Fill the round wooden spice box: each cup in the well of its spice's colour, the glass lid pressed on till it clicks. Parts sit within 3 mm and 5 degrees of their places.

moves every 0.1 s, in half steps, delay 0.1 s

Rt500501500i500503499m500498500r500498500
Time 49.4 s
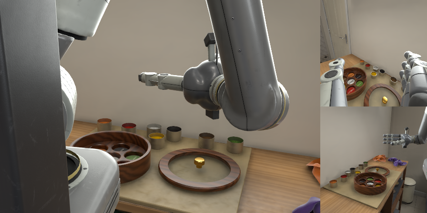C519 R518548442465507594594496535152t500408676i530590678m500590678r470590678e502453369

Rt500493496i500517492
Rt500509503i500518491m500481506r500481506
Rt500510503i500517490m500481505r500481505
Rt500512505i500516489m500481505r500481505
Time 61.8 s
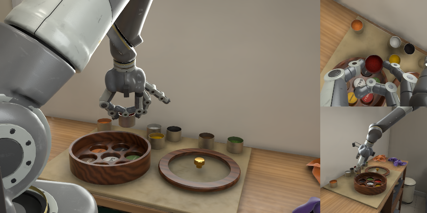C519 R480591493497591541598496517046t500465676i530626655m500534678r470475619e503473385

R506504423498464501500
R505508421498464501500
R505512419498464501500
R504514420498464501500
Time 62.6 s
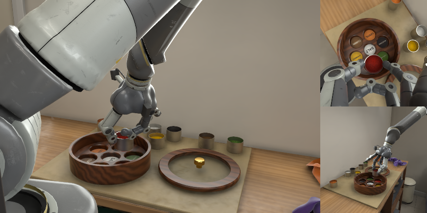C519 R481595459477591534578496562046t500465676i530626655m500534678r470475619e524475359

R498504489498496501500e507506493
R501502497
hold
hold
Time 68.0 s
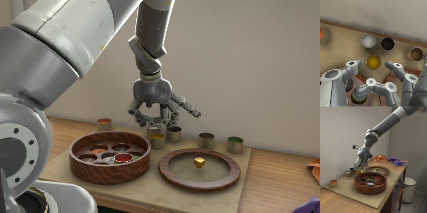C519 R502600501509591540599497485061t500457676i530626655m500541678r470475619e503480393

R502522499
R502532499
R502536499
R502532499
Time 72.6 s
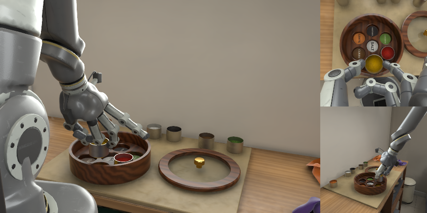C519 R464596453518591536593496462045t500466675i530626655m500534678r470475619e464452372

R499516498e457502511
R497516499e451504512
R500516500e448506511
R502516499e449508513
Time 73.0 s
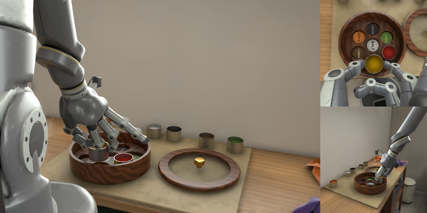C519 R464599453518591536593496462045t500466675i530626655m500534678r470475619e456452374

R500518500e453510515
R499524498e451514519
R500524500e448518519
R500520500
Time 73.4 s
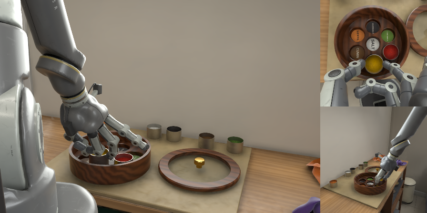C519 R464604453518592536593496462045t500466675i530626655m500534678r470475619e446455378

R500516500
R502514499
R500512500
R499512498
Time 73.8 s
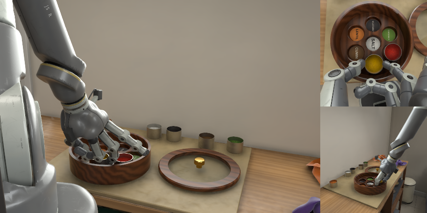C519 R464607453518591536593496462045t500466675i530626655m500534678r470475619e439458381

R499508498
hold
hold
Rt500497500m500502500
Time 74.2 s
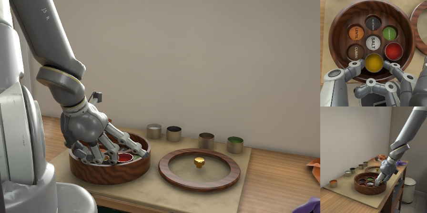C519 R464609453518591536593496462045t500466675i530626655m500534678r470475619e436459382

Rt500489500m500508500
Rt500484499m500511500
hold
Rt500497500m500501500
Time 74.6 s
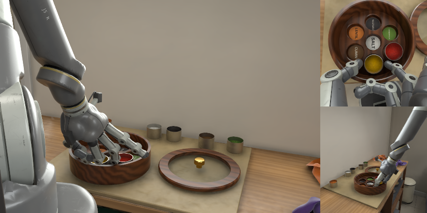C519 R464609453518591536593496462063t500456675i530626655m500542678r470475619e436459382

Rt500505501m500496500
Rt500507501m500495500
Rm500496500
Rt500503500
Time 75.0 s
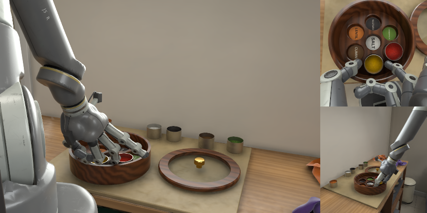C519 R464609453518591536593496462060t500457676i530626655m500540678r470475619e436459382

hold
hold
R500488500
R501472502e527482478
R506458510e541476474
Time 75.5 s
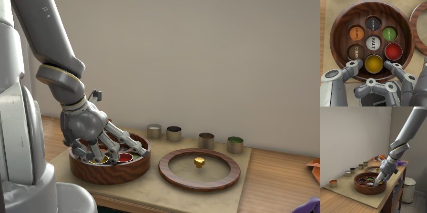C519 R464607453519591536593496462057t500459676i530626655m500539678r470475619e437458381

R512454523500502500500e554478478
R528466551502508499500
R541482576502512499500
R544494588502516499500
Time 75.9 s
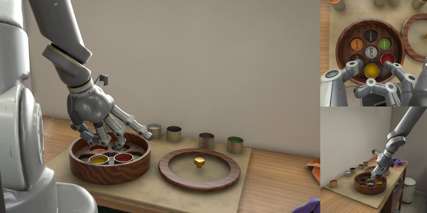C519 R469598461521591536591496459057t500459676i530626655m500539678r470475619e446455378

R545496590503518498500
R545498587505520497500
R544498588505520497500
R547500589505520497500e511542555
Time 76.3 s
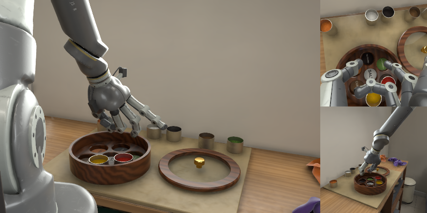C519 R479598481527590534584496446057t500459676i530626655m500539678r470475619e451462390

R545502587505520497500e511546555
R545504587507520496500e506552555
R544504588507518496500
R542504585505516497500
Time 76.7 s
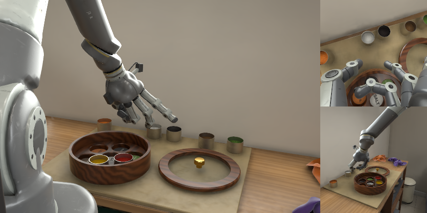C519 R489599501534588532574496433057t500459676i530626655m500539678r470475619e454472402

R539506577505516497500
R533506564503512498500
R524506549503508498500
R518504532
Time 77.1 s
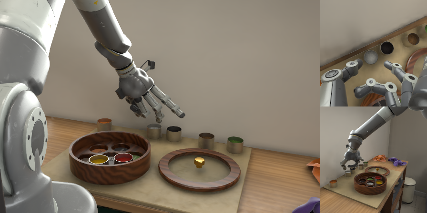C519 R497600517539587530566496425057t500459676i530626655m500539678r470475619e456485413

R510502520503502498500
R505500508
hold
R499500498500500500500
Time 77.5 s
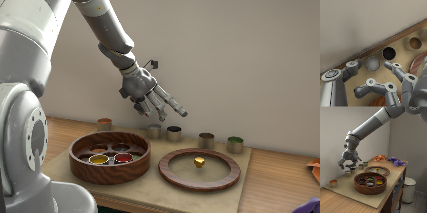C519 R499600520540587530565496424057t500459676i530626655m500539678r470475619e457490416

hold
hold
R500512500
R500524500
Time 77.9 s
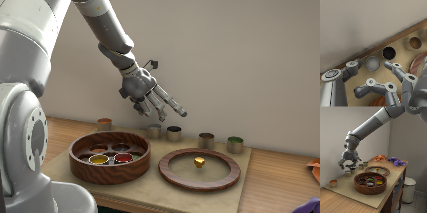C519 R499601520540587530565496424057t500459676i530626655m500539678r470475619e457490416

R500532500
R500534500
R500532500
R500528500
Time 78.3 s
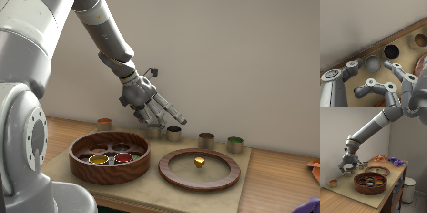C519 R499608520540587530565496424057t500459676i530626655m500539678r470475619e456493418

R500520500
R500512500
R500504500
hold
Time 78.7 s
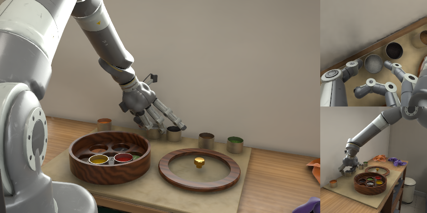C519 R499612520540587530565496424057t500459676i530626655m500539678r470475619e456496419

R500500500
hold
Rt500507500m500494500
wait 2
Rm500496500
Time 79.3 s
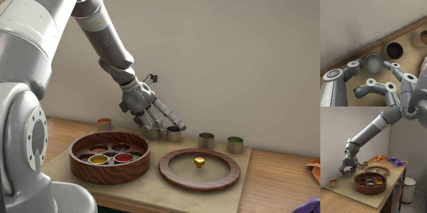C519 R499612520540587530565496424049t500463676i530626655m500535678r470475619e456496420

Rt500504501m500494500
Rt500506500m500492499
Rt500507500m500491499
Rt500508499m500490498
Rt500508499m500488497
Rt500509498m500487496
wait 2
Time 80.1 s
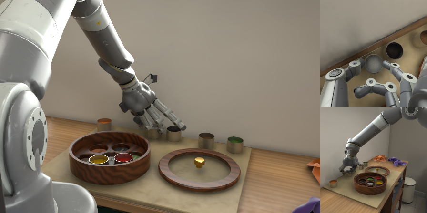C519 R499612521540587530565497424046t500465677i530626655m500534678r470475619e456496419

R499488498
R500472496500498500500
R492452484500492500500
R482442468500486500500e508434460
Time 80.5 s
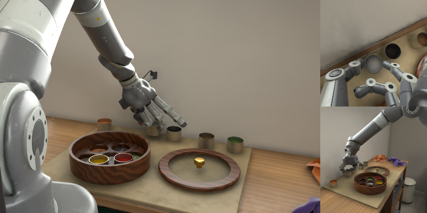C519 R499608520540587531566496425046t500465677i530626655m500534678r470475619e456494418

R471440450500476500500
R465450433498470501500
R460462426498468501500
R459474424500468500500
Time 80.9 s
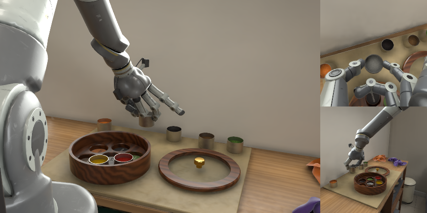C519 R492596508533586538579497439046t500465677i530626655m500534678r470475619e457477407

R460482426498466501500
R460488426498466501500
R462494425498468501500
R459500424498468501500
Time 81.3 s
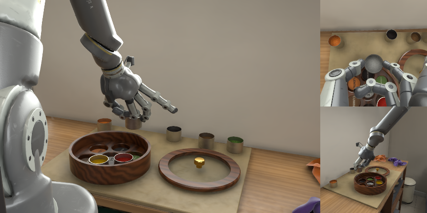C519 R483592491522586546592496462045t500465677i530626655m500534678r470475619e457463392

R459504424498468501500
R461510427498470501500
R466514439498476501500
R472516452498482501500
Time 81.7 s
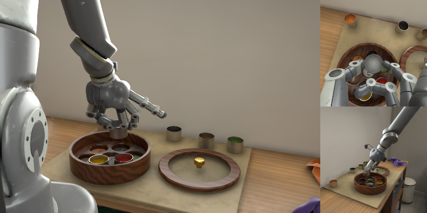C519 R474593474511586549599496485045t500465677i530626655m500534678r470475619e458456381

R482514468500490500500
R491510482500494500500
hold
R502502499498500501500
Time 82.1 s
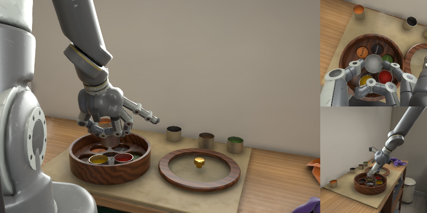C519 R470596468507586550600496493045t500465677i530626655m500534678r470475619e455454379

hold
R500500500
hold
hold
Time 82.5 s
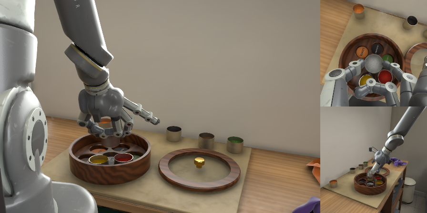C519 R470596468507587549600496492045t500465677i530626655m500534678r470475619e457454379

R499508498
R499518498
R501526497
R502530499
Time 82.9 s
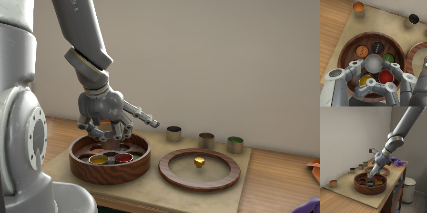C519 R470599468507587549600497493045t500465677i530626655m500534678r470475619e455455380

R502530499e468518527
R500526500e467518523
R497522499e477516519
R502518499e485512517
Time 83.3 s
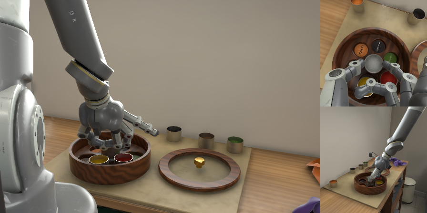C519 R470605468507587549600497492045t500465677i530626655m500534678r470475619e449459386

R500514500e488510515
R500512500e490510511
R500510500e493508507
R500506500e496504505
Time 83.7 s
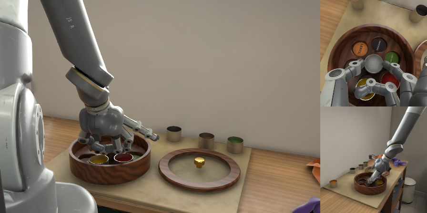C519 R470608468507587549600497493045t500465677i530626655m500534678r470475619e447462389

Re498502504
hold
hold
Rt500489500m500508500
Rt500480499m500512500
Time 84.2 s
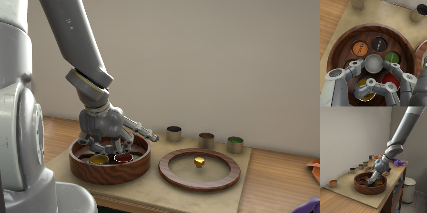C519 R470609468507587549600497493045t500465677i530626655m500534678r470475619e446462390

Rt500479499m500513500
Rt500487499m500508500
Rt500502500m500499500
Rt500509500m500496500
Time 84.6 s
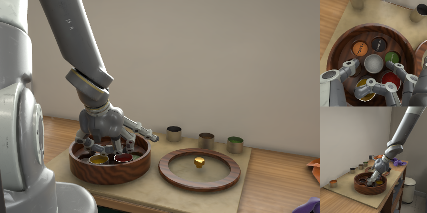C519 R470609468507587549600497493075t500447676i530626655m500545678r470475619e446462390

Rt500510500m500495500
hold
hold
hold
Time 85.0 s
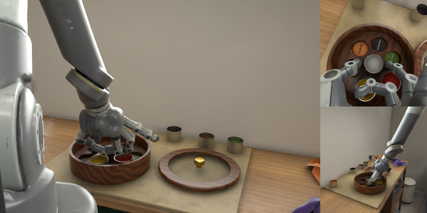C519 R470609468507587549600497492063t500455676i530626655m500541678r470475619e446462390

hold
R500488500t500501500
R503474501
R515458502500502500500
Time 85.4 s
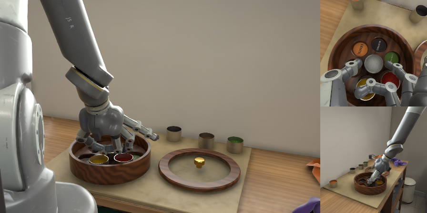C519 R470607468507587549600496492061t500457676i530626655m500541678r470475619e447462389

R531452509500504500500
R551460517500506500500
R568472521500510500500
R580480525501514502500
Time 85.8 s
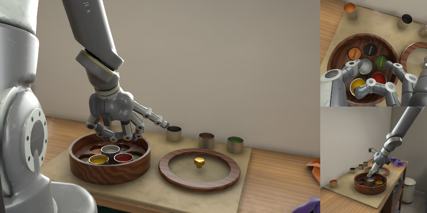C519 R479598470509587549599496488061t500457676i530626655m500541678r470475619e458457383

R588486527503516501500
R593492527502518499500
R594496528500520500500
R594498528502520499500e553522514
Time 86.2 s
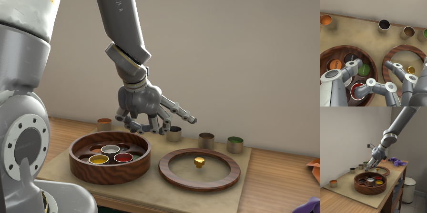C519 R499595477516586548597496475061t500457676i530626655m500541678r470475619e472458383

R594502528502520499500e544524517
R592502530502520499500e539526520
R592504530502520499500
R594506528502522499500
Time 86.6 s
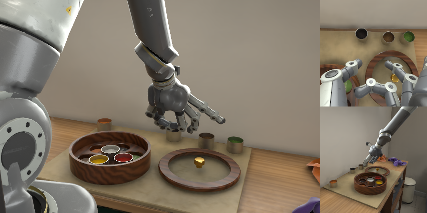C519 R520596483523586546592496461061t500457676i530626655m500541678r470475619e483464386

R594506528502520499500
R592506530502520499500
R594508528503520498500
R589510529503518498500
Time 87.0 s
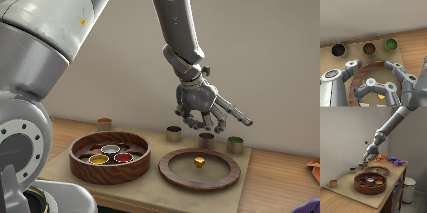C519 R541598490530586542584497446061t500457676i530626655m500541678r470475619e493471391

R584510525502514499500e540544518
R572508521501512497500e537540514
R558508518501510497500e527534513
R540506515502506499500e516524511
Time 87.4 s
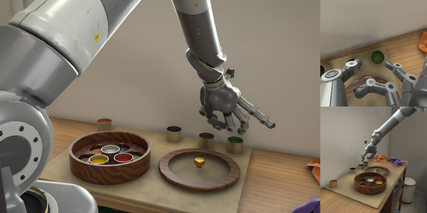C519 R559600495535585539578496437061t500457676i530626655m500541678r470475619e501481395

R524504508502504499500
R512500504
hold
hold
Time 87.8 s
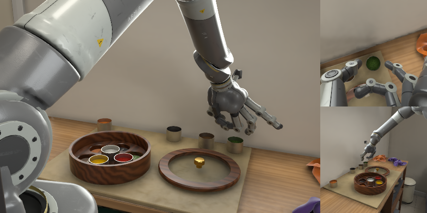C519 R564601496537585538576497435061t500457676i530626655m500541678r470475619e504485397

hold
R503510501
R503522501
R503532501
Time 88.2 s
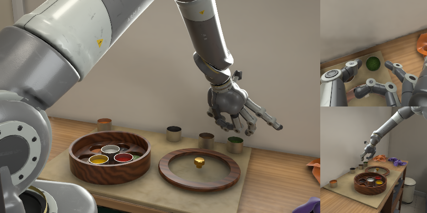C519 R564602497537585538576496435061t500457676i530626655m500541678r470475619e504485397

R501534502
R500532500
R500528500
R500520500
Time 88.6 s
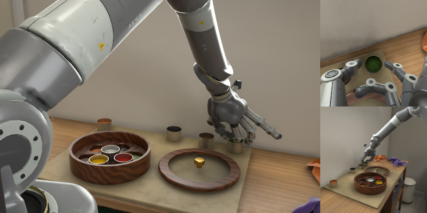C519 R564609497537585538576496435061t500457676i530626655m500541678r470475619e504489400

R500512500
R500504500
hold
hold
hold
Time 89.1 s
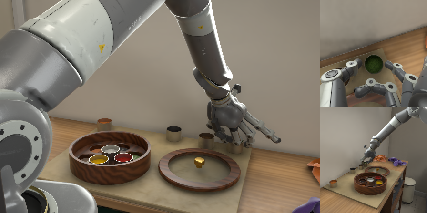C519 R564612497537585539576496435061t500457676i530626655m500541678r470475619e504491402

Rt500508500m500492500
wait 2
Rm500496500
Rt500504500m500496500
Rt500506499m500494499
Rt500508499m500492499
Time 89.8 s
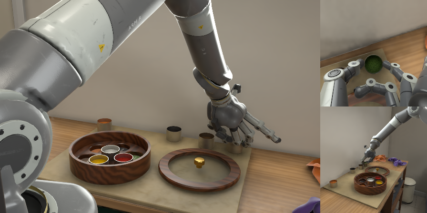C519 R564612497537585539576496435047t500464676i530626655m500534679r470475619e504491402

Rt500509498m500491498
Rt500509498m500489498
Rt500510497m500488497
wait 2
R499486498
R493470497
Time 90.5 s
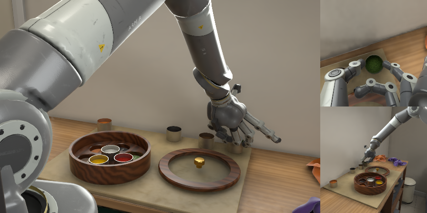C519 R564612497537585538576496435046t500466676i530626655m500535679r470475619e504491402

R476454492500502500500
R454444487500506500500
R432446482500512500500e439442489
R414454476498514501500
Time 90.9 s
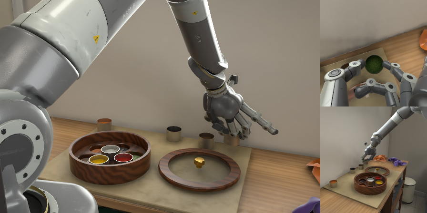C519 R559603495538584538575497434046t500466676i530626655m500535679r470475619e499483399

R405464473498516501500
R399472471499518498500
R398482470499518498500
R398486470498518501500e421472491
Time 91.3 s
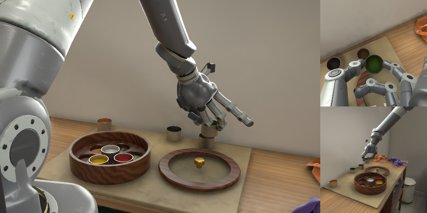C519 R539594489542584534566497425046t500466676i530626655m500535679r470475619e479471397

R398490470498518501500e429478488
R401494470497518499500e430482490
R409500475497516499500e439488493
R422502478497514499500
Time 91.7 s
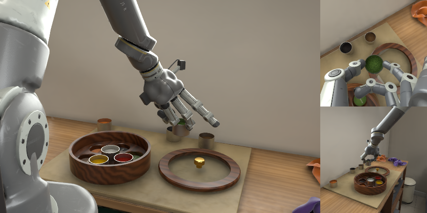C519 R517592482546585528556497417046t500466676i530626655m500535679r470475619e462465395

R430504478498512501500e440498495
R431506480500512500500e424502496
R430506478499510498500e417506496
R433508481499510498500e421510495
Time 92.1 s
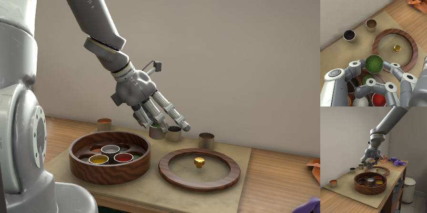C519 R500592477548585523547497412046t500466676i530626655m500535679r470475619e448464393

R442512482498508501500e430512497
R454512487498506501500e443512496
R469510491500504500500e463510497
R482508495
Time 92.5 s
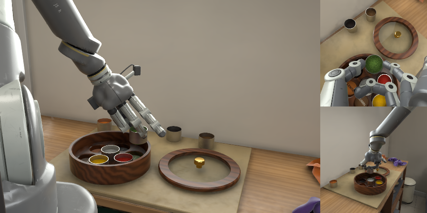C519 R487595473549585520542497409046t500466676i530626655m500535679r470475619e433467392

hold
hold
hold
R500508500
